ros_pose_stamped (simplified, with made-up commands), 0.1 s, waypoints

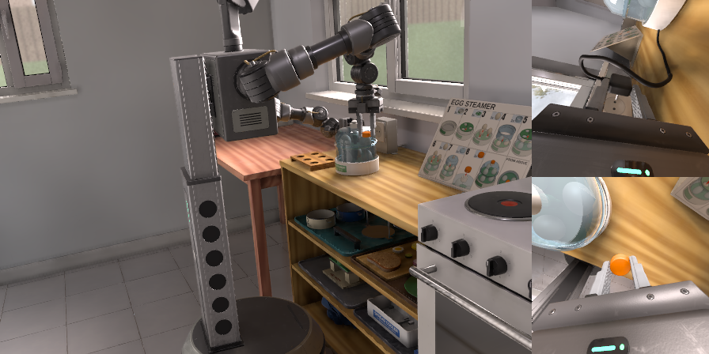R 471 -110 178, 0 0 -100, 72 -69 0, 32. L 619 254 96, 31 -95 0, 0 0 -100, 39. Base. Camera -300 -1758 557, 22 94 -27, 96 -26 -9
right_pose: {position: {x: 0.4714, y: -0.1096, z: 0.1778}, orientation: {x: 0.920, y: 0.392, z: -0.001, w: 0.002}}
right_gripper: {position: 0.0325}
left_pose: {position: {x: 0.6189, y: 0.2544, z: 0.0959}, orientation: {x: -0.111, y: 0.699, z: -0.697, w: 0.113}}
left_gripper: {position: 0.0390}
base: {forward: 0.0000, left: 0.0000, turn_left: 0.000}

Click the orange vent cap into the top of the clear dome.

right_pose: {position: {x: 0.4769, y: -0.0608, z: 0.2016}, orientation: {x: 0.920, y: 0.392, z: 0.003, w: -0.001}}
right_gripper: {position: 0.0227}
left_pose: {position: {x: 0.6186, y: 0.2547, z: 0.0960}, orientation: {x: -0.107, y: 0.701, z: -0.696, w: 0.116}}
left_gripper: {position: 0.0308}
base: {forward: 0.0000, left: 0.0000, turn_left: -0.001}
